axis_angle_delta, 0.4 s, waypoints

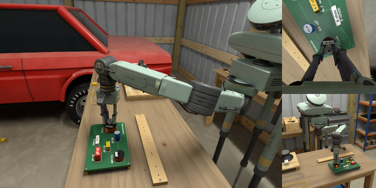R 807 -44 84, 0 0 -100, 92 -39 0, 26. Base. Camera 789 582 512, -17 -88 -44, -98 17 3

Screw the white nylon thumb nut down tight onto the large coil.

position: 0.2 0.1 0.0; rotation: 0.00 0.00 -1.00 51.3; gripper: 1.7
base: 0.0 0.0 0.0
